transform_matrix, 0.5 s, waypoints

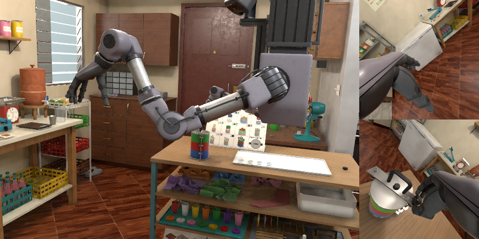R 522 -561 968, 0 -1 -100, 88 47 -1, 30, tips 14 25 124, 23 70 125, 5 69 125, -12 42 57, -28 40 52. L 592 425 1214, 0 0 -100, -100 0 0, 96, tips 15 12 123, 26 -105 124, 5 -106 125, -16 -106 122, -40 -102 103. Base. Camera -90 1324 1357, 36 -91 -18, -93 -38 4
right matrix: -0.472 0.882 -0.005 0.522 0.882 0.472 -0.008 -0.561 -0.005 -0.008 -1.000 0.968; gripper: 0.030; thumb: 0.014 0.025 0.124; index: 0.023 0.070 0.125; middle: 0.005 0.069 0.125; ring: -0.012 0.042 0.057; little: -0.028 0.040 0.052
left matrix: 0.000 -1.000 -0.001 0.592 -1.000 0.000 0.000 0.425 0.000 0.001 -1.000 1.214; gripper: 0.096; thumb: 0.015 0.012 0.123; index: 0.026 -0.105 0.124; middle: 0.005 -0.106 0.125; ring: -0.016 -0.106 0.122; little: -0.040 -0.102 0.103
base: 0.000 0.000 0.000

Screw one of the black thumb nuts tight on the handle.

right matrix: -0.936 0.351 0.000 0.523 0.351 0.936 -0.002 -0.559 -0.001 -0.002 -1.000 0.969; gripper: 0.031; thumb: 0.015 0.023 0.124; index: 0.022 0.069 0.125; middle: 0.005 0.070 0.125; ring: -0.012 0.040 0.065; little: -0.027 0.038 0.059
left matrix: 0.000 -1.000 0.000 0.592 -1.000 0.000 0.000 0.425 0.000 0.000 -1.000 1.214
